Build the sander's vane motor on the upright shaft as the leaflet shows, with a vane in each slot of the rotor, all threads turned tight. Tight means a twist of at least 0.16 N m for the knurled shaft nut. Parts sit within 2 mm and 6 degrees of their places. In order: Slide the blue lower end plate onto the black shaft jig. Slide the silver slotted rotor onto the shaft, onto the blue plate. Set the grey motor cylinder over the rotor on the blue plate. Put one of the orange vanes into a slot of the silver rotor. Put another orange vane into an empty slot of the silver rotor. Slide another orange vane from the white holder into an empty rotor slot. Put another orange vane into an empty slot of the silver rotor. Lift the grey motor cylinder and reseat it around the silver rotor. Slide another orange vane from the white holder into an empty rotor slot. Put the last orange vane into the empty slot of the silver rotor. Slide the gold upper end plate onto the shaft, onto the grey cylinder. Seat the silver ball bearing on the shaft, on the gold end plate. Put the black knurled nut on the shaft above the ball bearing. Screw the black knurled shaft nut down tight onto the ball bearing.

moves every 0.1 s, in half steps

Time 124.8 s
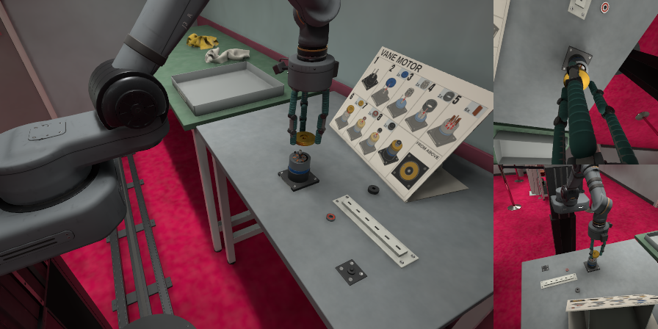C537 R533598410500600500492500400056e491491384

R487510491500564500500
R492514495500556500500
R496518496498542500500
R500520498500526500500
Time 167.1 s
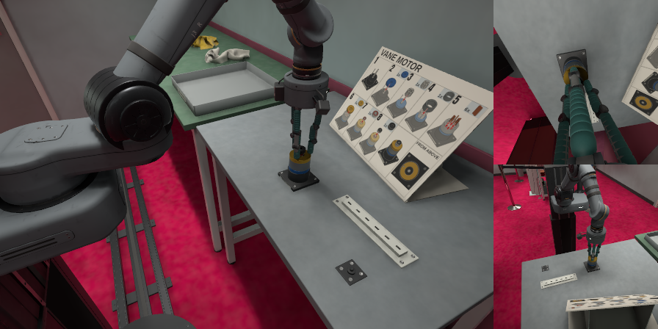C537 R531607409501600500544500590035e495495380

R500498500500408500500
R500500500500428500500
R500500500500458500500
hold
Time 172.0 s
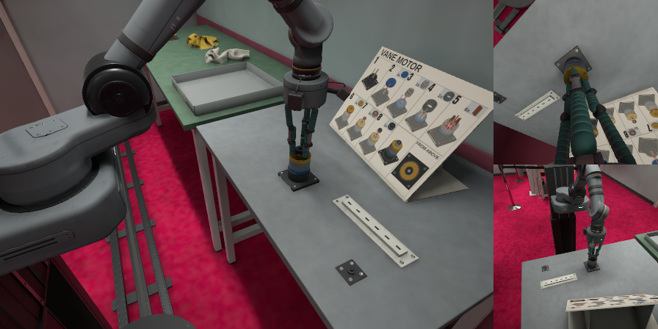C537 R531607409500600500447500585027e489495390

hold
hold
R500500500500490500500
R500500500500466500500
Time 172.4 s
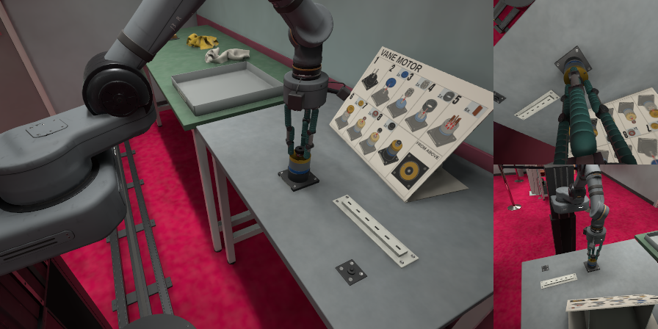C537 R531607409500600500445500583035e489495390

R500500500500440500500
R500500500500414500500
R500500500500398500500
R500500500500392500500
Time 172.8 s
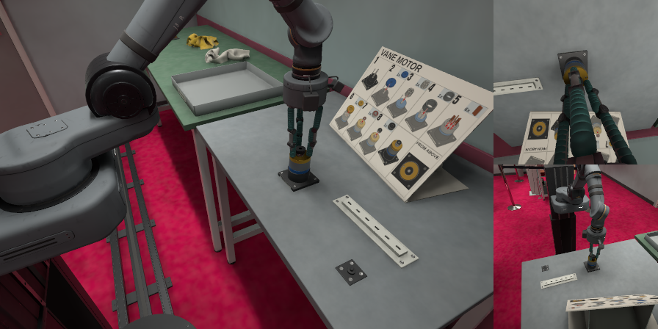C537 R531607409501600500407501538035e490495390

R500500500500390500500
R500500500500390502500
R500500500500392502500
R500500500500392500500
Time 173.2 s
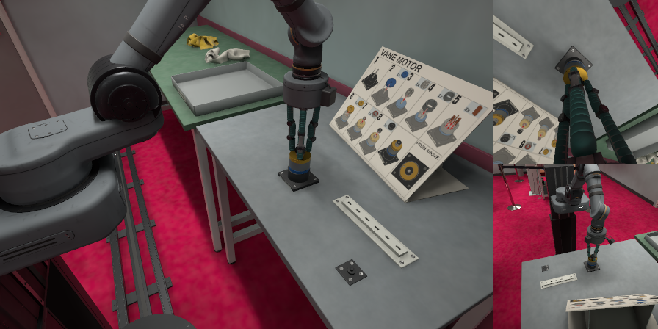C537 R531607409500600500409500458035e492494388

R500500500502392500500
R500500500500390500500
R502500500500390500500
R500500500500392502500
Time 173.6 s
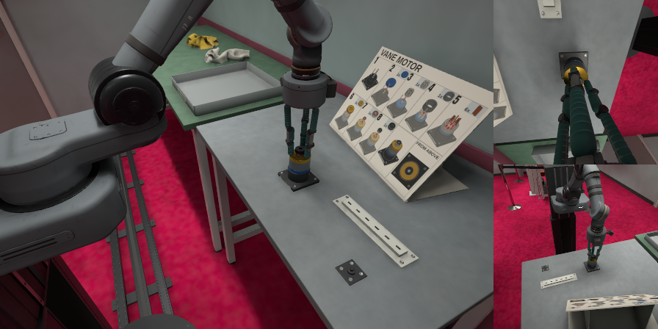C537 R531607409501600500470500405035e493494386

R500500500500392502500
R500500500500390500500
R500500500500390500500
R500500500500392502500
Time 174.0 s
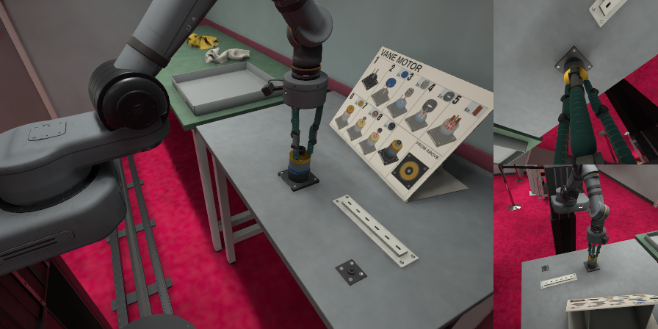C537 R531607409501600500549499413035e493494385

R500500500500392502500
R500500500500392500500
R500500500500390500500
R500500500500390500500
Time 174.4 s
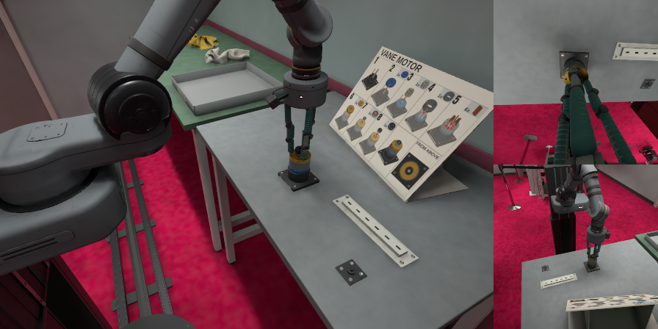C537 R531607409501600500594499467035e494494383

R500500500500392502500
R500500498500392502500
R500502500500390500500
R500500500500390500500
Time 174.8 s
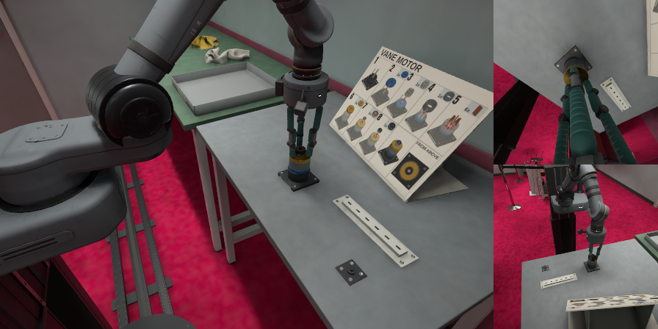C537 R531607409500600500583500556035e495495381

R500500500500390500500
R502500500500392500500
R500500500500400500500
R500500500500418500500
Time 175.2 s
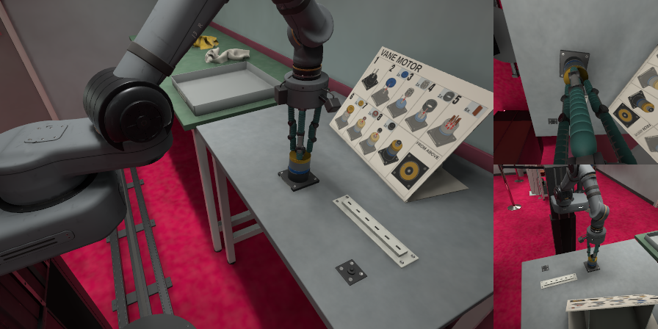C537 R531607409500600500518500598035e495496380

R500500500500442500500
R500500500500472500500
hold
hold
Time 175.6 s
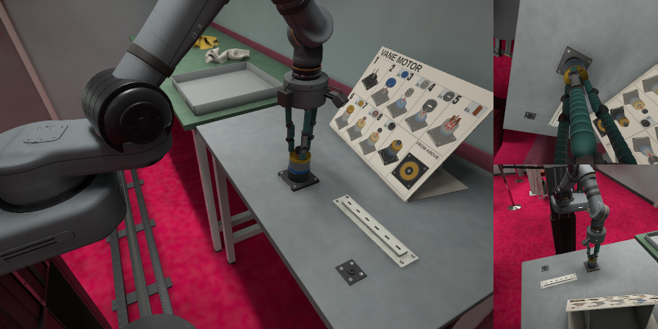C537 R531607409501600500491500600035e495496380

R500500500500500500482
hold
hold
hold
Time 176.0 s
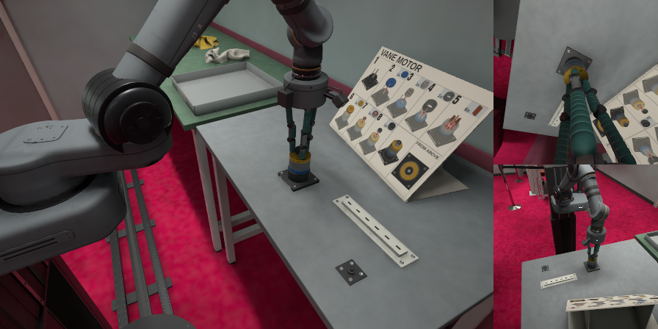C537 R531607409501600500491500600027e495496380

hold
hold
R500500500500510500500
R500500500500534500500
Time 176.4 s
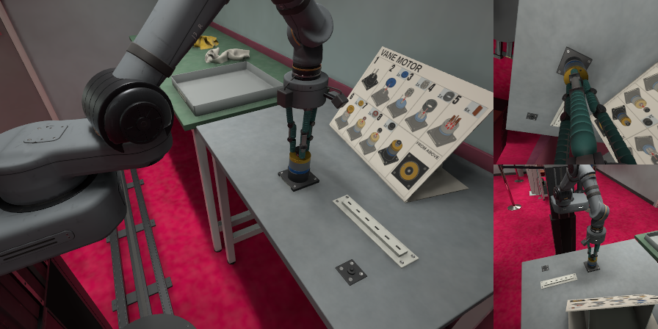C537 R531607409501600500497500600026e495496380

R500500500500560500500
R500500500500586500500
R500500500500602500500
R500500500500608500500
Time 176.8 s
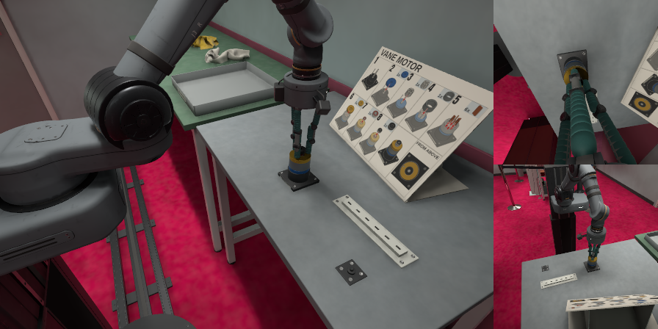C537 R531607409500600500560500580026e495495381

R500500500500608500500
R500500500500608500500
R500500500500610500500
R500500500500610500500
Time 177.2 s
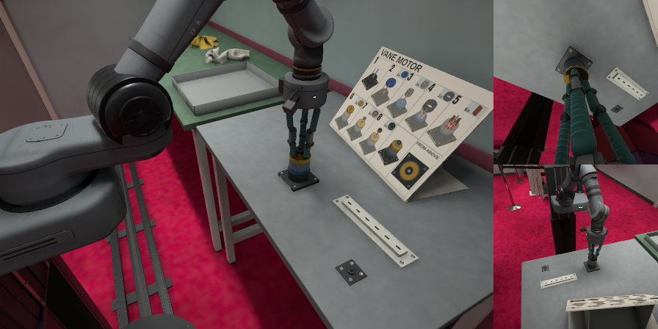C537 R531607409500600500599500511026e495495382

R500500500500610500500
R500500500500610500500
R500500500500608498500
R500500500500608500500
